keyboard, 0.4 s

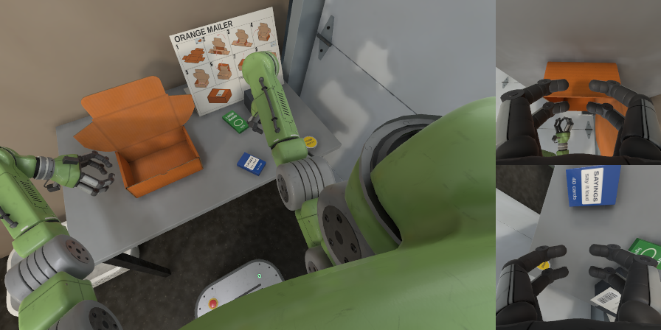R 75 613 492, 17 99 0, -85 15 50, 30, tips 18 -23 131, 18 23 130, -18 23 130, -18 -23 130. L -432 630 334, 57 77 30, -46 0 89, 26, tips 18 21 131, 18 -21 130, -18 -21 130, -18 21 130. Base. Camera 1512, 0 86 51, 100 0 0

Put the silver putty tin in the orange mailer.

R> d99 f1 w10 i2 e20 j6
